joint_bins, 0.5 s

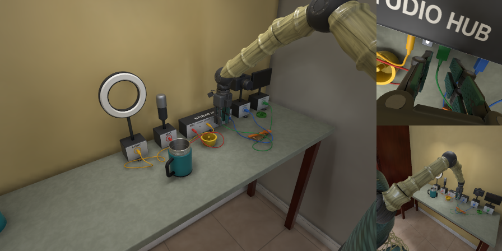R joints 124 13 9 75 -18 -50 4, 908 -298 67, 1 1 -100, 4 -100 -1, 35. Torso joints 640. Base. Camera 147 355 624, 74 -44 -51, -53 -85 -4

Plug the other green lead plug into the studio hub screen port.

160 131 122 163 128 130 131 179 128 128 128 128
